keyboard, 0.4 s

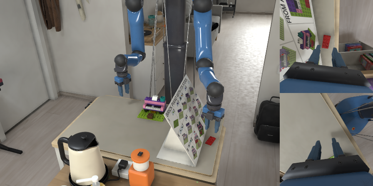R -147 841 1513, 0 100 0, 76 0 65, 37. L 317 844 1106, 1 100 0, 80 0 -60, 40. Base. Camera 938, -3 49 87, 100 6 0

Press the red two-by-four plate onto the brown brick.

R> a11 w13 e2 L> a2 f36 s2 q1
